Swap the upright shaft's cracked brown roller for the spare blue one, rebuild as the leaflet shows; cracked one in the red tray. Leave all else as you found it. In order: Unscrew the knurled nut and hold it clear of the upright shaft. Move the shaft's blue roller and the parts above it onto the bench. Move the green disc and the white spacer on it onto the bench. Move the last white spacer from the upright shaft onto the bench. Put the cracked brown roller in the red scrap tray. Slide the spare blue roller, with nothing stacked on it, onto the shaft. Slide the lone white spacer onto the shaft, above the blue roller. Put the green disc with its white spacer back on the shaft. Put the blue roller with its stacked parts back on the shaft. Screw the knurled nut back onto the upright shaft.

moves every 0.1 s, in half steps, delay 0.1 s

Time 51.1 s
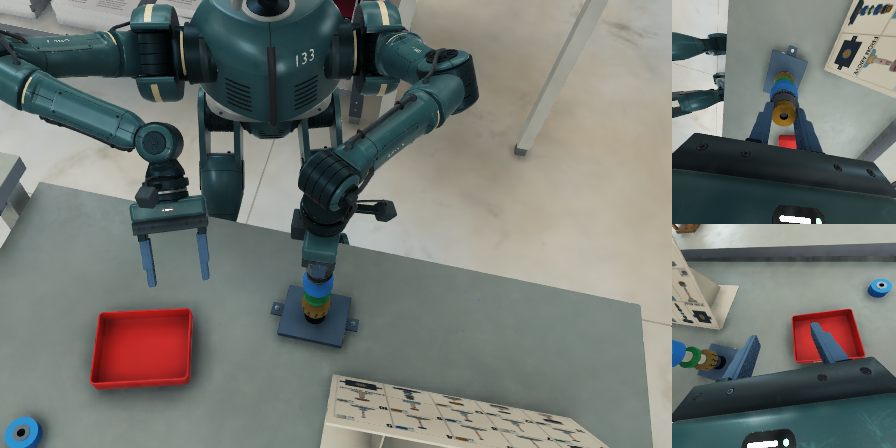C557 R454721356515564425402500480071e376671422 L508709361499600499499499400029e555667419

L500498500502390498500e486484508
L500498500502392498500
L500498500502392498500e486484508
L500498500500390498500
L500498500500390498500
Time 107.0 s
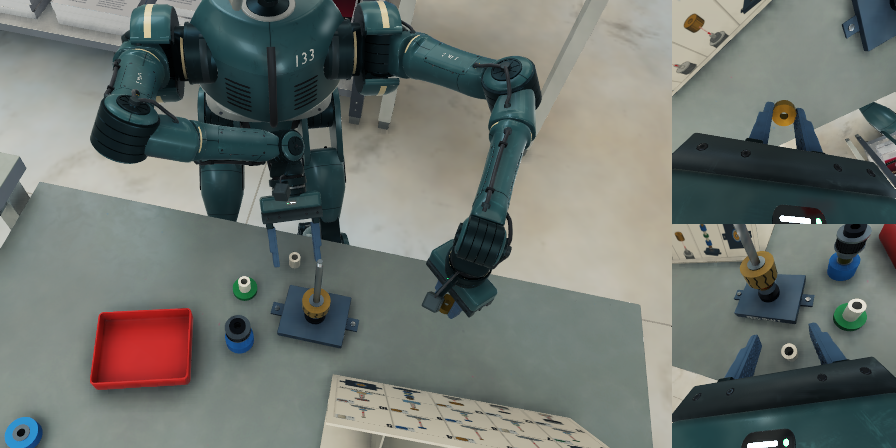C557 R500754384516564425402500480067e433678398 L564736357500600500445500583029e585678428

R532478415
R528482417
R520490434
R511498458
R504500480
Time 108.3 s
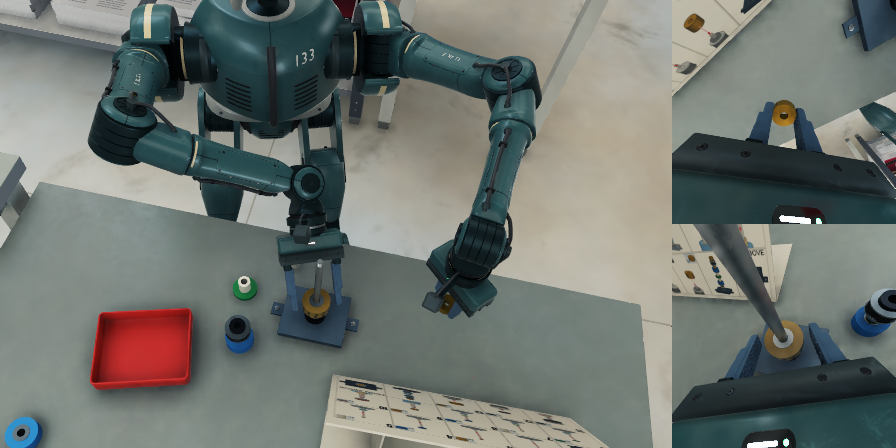C557 R509748360516564425402500480067e432679398 L564736357500600500445500583029e585678428

hold
hold
hold
hold
R500494500
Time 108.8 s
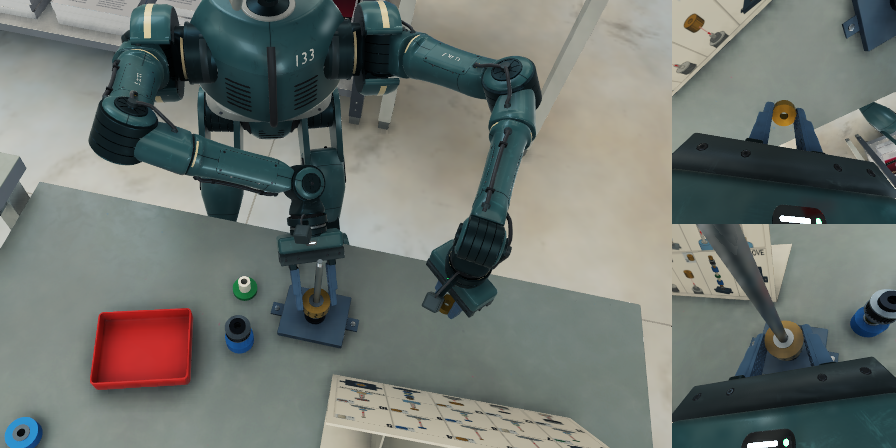C557 R509748360515564425402500480049e433679398 L564736357500600500445500583029e585678428

R500482500
R500458500e494472512
R500434500e488460518
R500416502e484458520
R498408500e482460520
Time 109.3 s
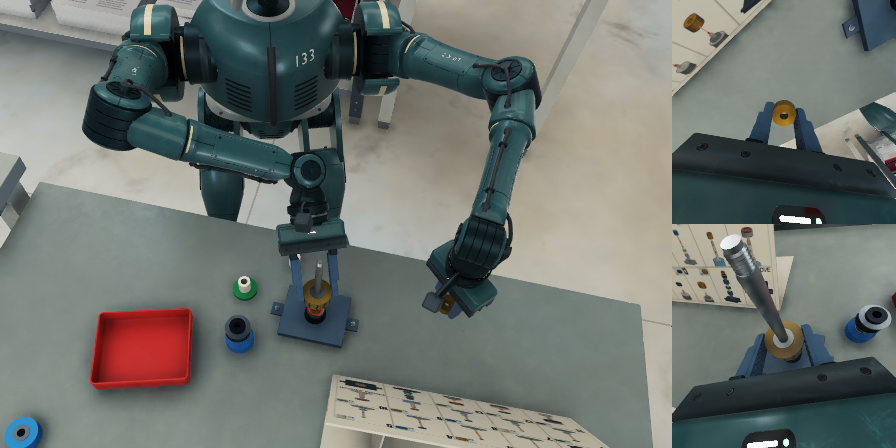C557 R509737360515564425402500480049e431674400 L564736357500600500445500583029e585678428

R498408500e483460522
R498406502e485462524
R498406502e487464524
R498410502e489468522
R488424500e484474518
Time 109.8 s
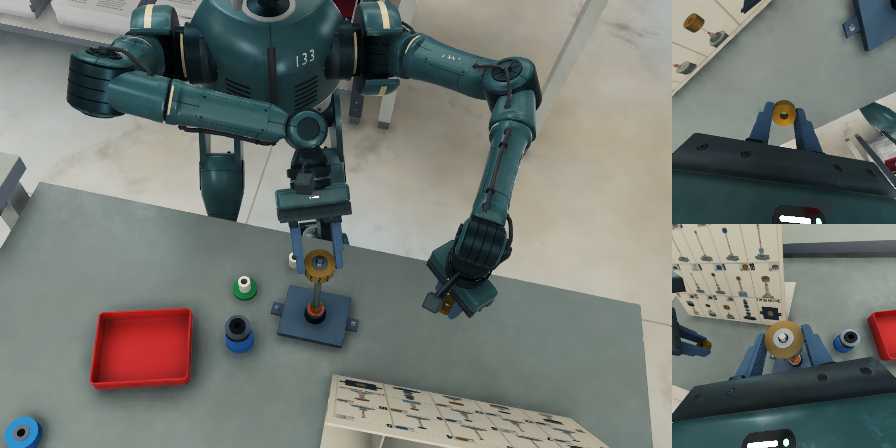C557 R509711360515564425402500480049e427664406 L564736357500600500445500583029e585678428

R470446495
R446470487
R418490480
R403510476
R399526474
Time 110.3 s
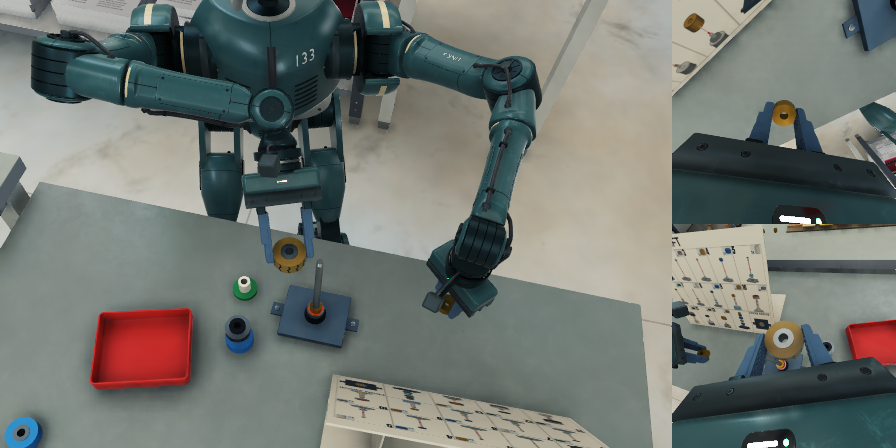C557 R495701356515564425402500480049e414660409 L564736357500600500445500583029e585678428

R405542476e416528512
R412558478e424532512
R416566480e430542510
R418572480e434546510
R418572480500502500500e436548515
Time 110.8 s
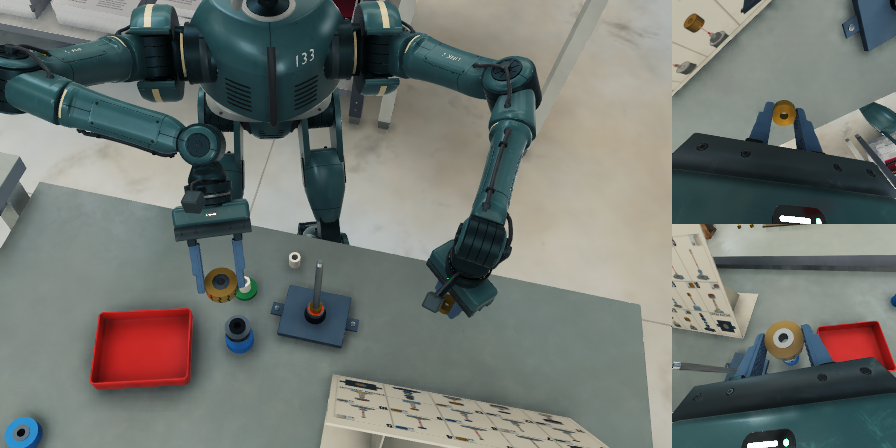C557 R470716350516564425402500479049e391670411 L564736357500600500445500583029e585678428

R418570480e440548519
R418570480e441550523
R420570480e445548525
R420570480500500502500e451546527
R420568480e455546529
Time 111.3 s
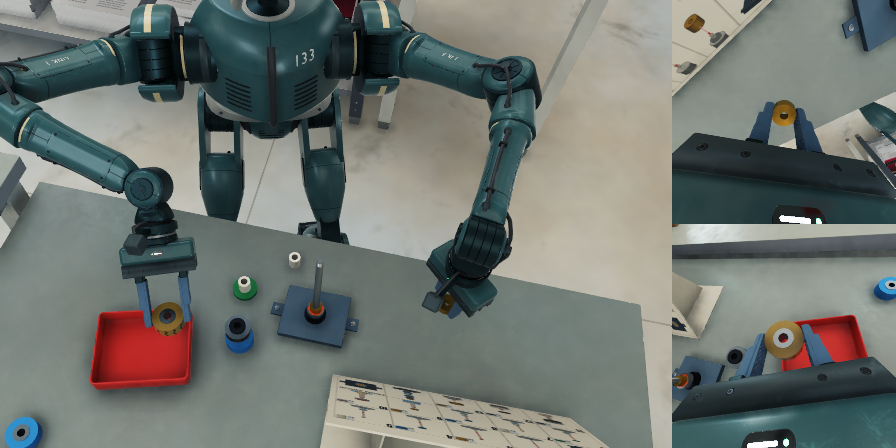C557 R448736344515564425402500480049e374683417 L564736357500600500445500583029e585677428

R432558484e465540525
R452540489e476526519
R474522493e488514510
R490508498e496502504
hold
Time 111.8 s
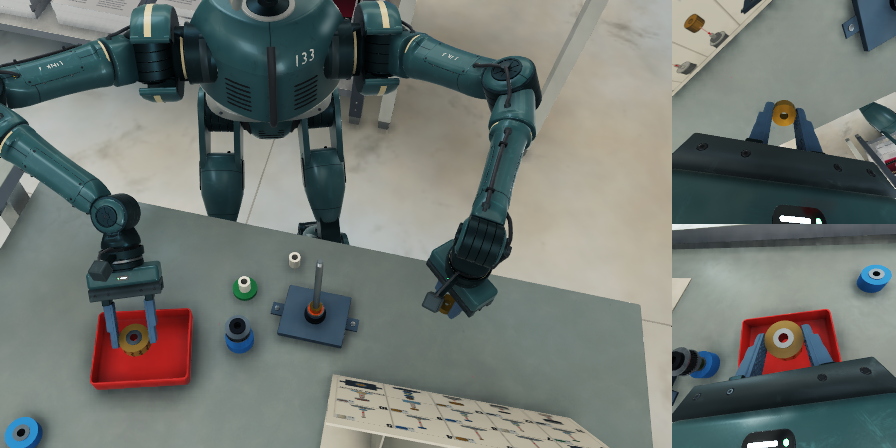C557 R434747340515564425402500480049e366692422 L564736357500600500445500583029e585677428

hold
hold
R504508502
R510520504
R512538502
R510548502
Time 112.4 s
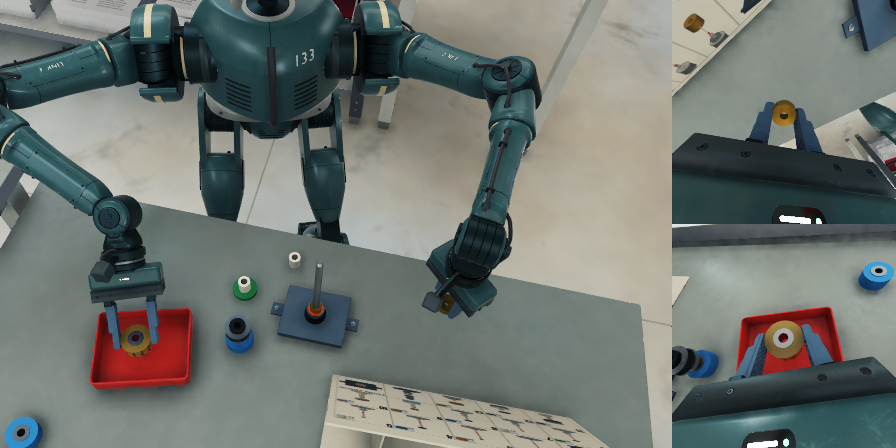C557 R435749341515564425402500480049e366693421 L564736357500600500445500583029e585678428

R506542502
R502528502
R500512500
R500502500
hold
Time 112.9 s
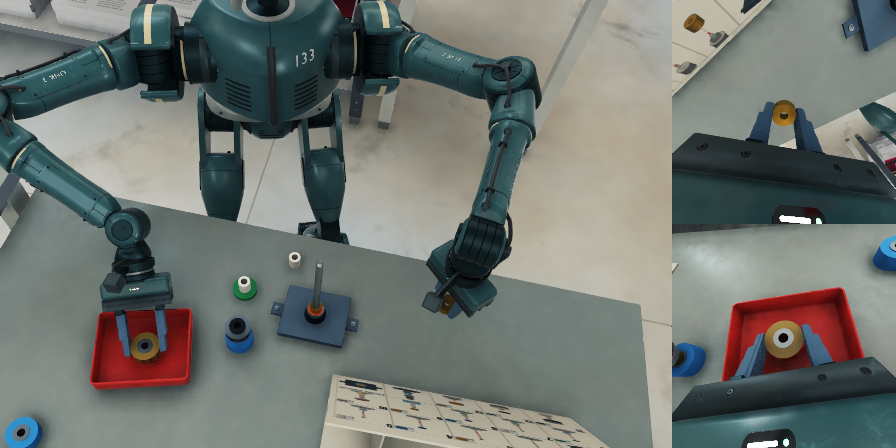C557 R437758341515564425402500480049e367697419 L564736357500600500445500583029e585678428

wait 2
R500504500
R500508500
R500508500
R500508500
R498510500
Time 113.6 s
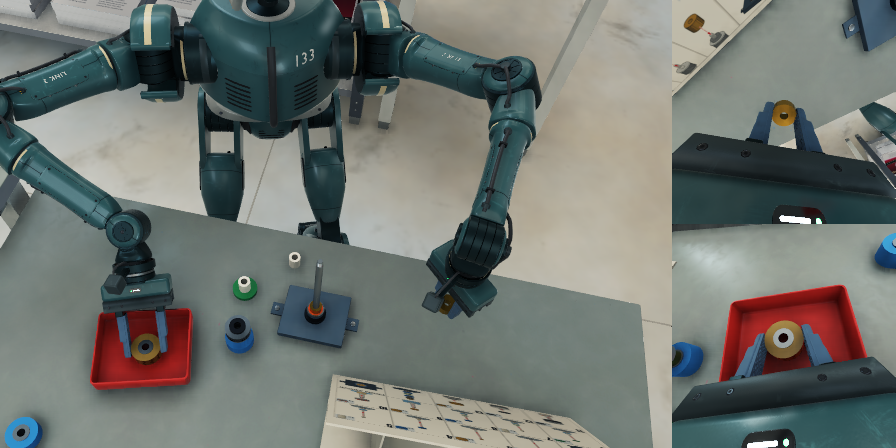C557 R437760341515564425402500480049e368698418 L564736357500600500445500583029e585678428

R500500500
hold
R500500500
hold
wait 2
R498500500500500500518
